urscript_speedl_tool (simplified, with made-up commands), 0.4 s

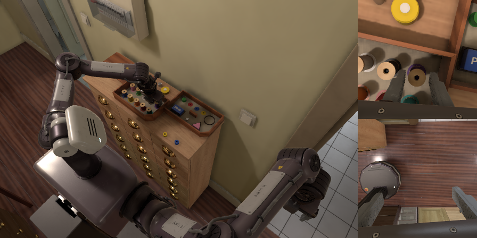R 317 808 213, 0 100 0, 80 0 -59, 110. L -142 1035 821, 14 97 22, 84 0 -55, 37. Base. Camera 1087, -2 83 56, 100 2 0

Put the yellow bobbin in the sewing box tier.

right: speedl(in_tool([0.000, 0.000, 0.000, 0.00, 0.00, 0.00]), a=5)
right: rq_move(0)
left: speedl(in_tool([-0.047, 0.077, -0.104, 0.08, 0.13, -0.28]), a=5)
left: rq_move(180)
set_base([0.000, 0.000, 0.000])
